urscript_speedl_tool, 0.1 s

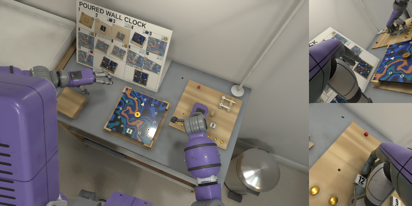R 177 1026 357, -1 100 -1, 42 2 91, 15, tips 17 26 107, 18 68 107, 6 43 74, -10 40 66. L -222 894 441, 36 93 12, -88 37 -29, 96, tips 15 9 124, 21 -102 125, 4 -102 125, -12 -103 122. Base. Camera 1033, 0 92 38, 100 0 0

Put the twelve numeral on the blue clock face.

speedl(in_tool([0.000, 0.000, 0.000, 0.00, 0.00, 0.00]), a=5) # right
rq_move(227) # right
set_thumb([0.000, 0.000, 0.000]) # right
set_index([0.000, 0.000, 0.000]) # right
set_middle([0.000, 0.000, 0.000]) # right
set_ring([0.000, 0.000, 0.000]) # right
speedl(in_tool([0.000, 0.000, 0.000, 0.00, 0.00, 0.00]), a=5) # left
rq_move(0) # left
set_thumb([0.000, 0.000, 0.000]) # left
set_index([0.000, 0.000, 0.000]) # left
set_middle([0.000, 0.000, 0.000]) # left
set_ring([0.000, 0.000, 0.000]) # left
set_base([0.000, 0.000, 0.00])
